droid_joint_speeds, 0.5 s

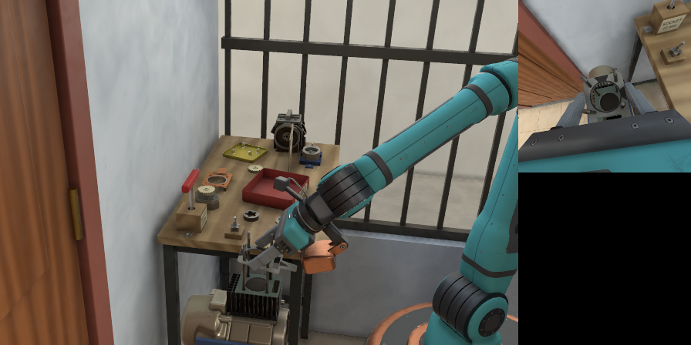R joints -26 -15 131 -47 34 -112, 581 153 74, 70 -11 -70, -16 -99 0, 71. Base. Camera 590 1138 712, 0 -91 -42, -100 -1 3

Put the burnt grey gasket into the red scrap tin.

[0.00, -0.07, -0.22, 0.24, 0.22, -0.30, 0.44, 0.000, 0.000, 0.000]
